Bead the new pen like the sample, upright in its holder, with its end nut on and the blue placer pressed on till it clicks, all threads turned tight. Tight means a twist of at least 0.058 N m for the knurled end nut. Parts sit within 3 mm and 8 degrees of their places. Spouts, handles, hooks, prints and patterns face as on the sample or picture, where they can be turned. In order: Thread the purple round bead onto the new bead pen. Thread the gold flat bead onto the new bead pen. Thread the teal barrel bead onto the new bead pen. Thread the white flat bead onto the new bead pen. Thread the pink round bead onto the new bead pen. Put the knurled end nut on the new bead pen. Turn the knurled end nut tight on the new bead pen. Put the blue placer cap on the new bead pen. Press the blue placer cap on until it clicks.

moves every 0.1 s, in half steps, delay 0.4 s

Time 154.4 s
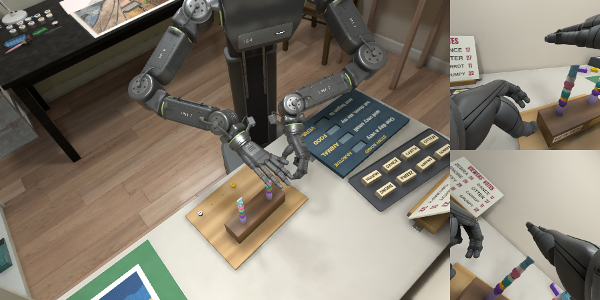C550 R508682376531588464557453433025t547587562i523621581m504629586r485620585l467603571e416656445 L524700387453574452432505574034t512484604i520437605m505438605r492466556l482467550e593663463

hold
hold
hold
R501498503
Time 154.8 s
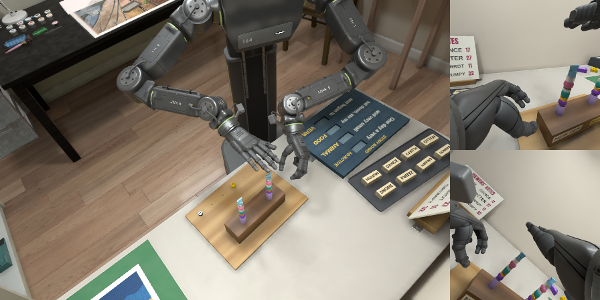C550 R502678383531588464557453433025t547587562i523621581m504629586r485620585l467603571e409652450 L524700387453574452432505574034t512484604i520437605m505438605r492466556l482467550e593663463

hold
hold
hold
hold
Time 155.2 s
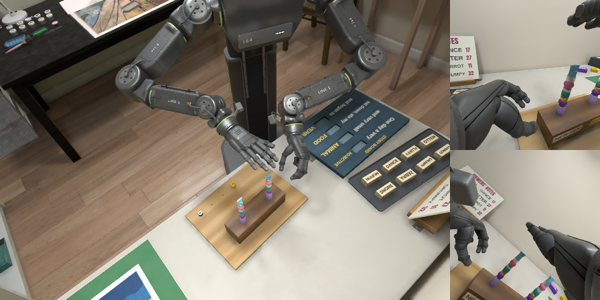C550 R502678383531588464557453433025t547587562i523621581m504629586r485620585l467603571e409652450 L524701387453574452432505574034t512484604i520437605m505438605r492466556l482467550e593663463

hold
hold
hold
hold
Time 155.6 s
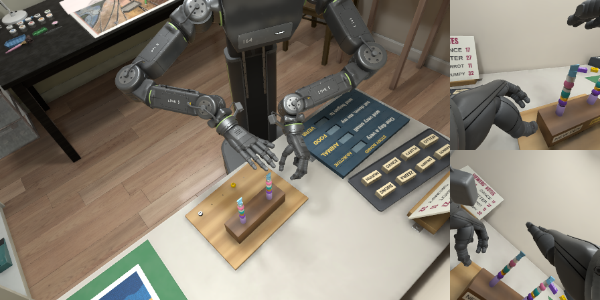C550 R502678383531588464557453433025t547587562i523621581m504629586r485620585l467603571e409652450 L524701387453574452432505574034t512484604i520437605m505438605r492466556l482467550e593663463

hold
hold
hold
hold
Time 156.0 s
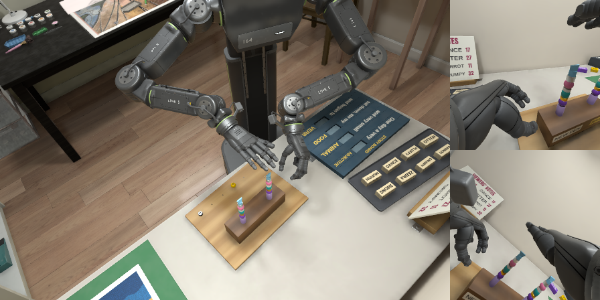C550 R502678383531588464557453433025t547587562i523621581m504629586r485620585l467603571e409652450 L524701387453574452432505574034t512484604i520437605m505438605r492466556l482467550e593663463

done
